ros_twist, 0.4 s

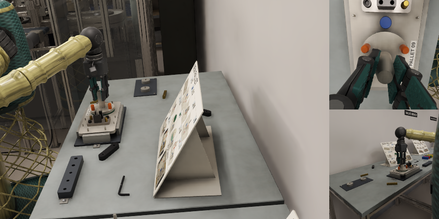R 412 -528 114, 0 0 -100, -80 60 0, 24. Base. Camera 148 -1936 672, 32 85 -42, 92 -39 -8

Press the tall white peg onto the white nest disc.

twist: {linear: {x: 0.000, y: 0.004, z: 0.000}, angular: {x: 0.00, y: 0.01, z: 0.90}}
gripper: {position: 0.039}
cmd_vel: {linear: {x: 0.000, y: 0.000}, angular: {z: -0.002}}
